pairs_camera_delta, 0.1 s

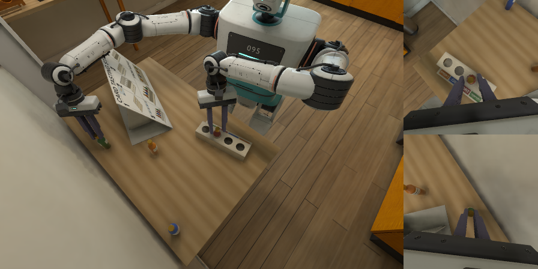R -413 3 725, 4 70 71, -100 9 -3, 17. L 63 -22 729, 8 76 64, -98 17 -9, 40. Base. Camera 718, -1 -50 -87

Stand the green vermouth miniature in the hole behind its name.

R: position x=+0 y=-2 z=-3 grip=-17 | L: position x=+0 y=-2 z=-2
